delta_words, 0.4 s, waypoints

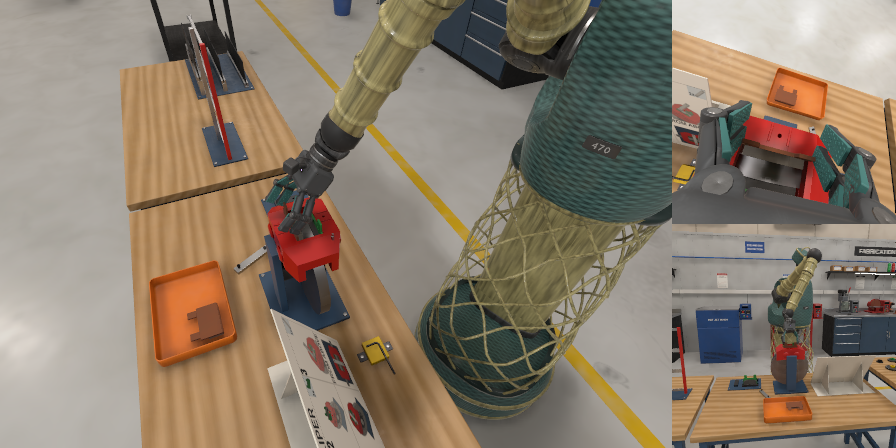R -114 589 591, -57 79 -25, -40 0 92, 88. Base. Camera 944, 1 72 69, 100 -1 0

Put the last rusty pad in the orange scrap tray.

R left 12 up 67 near 1 tipaway 1 tipright 3 close 10 B500500500
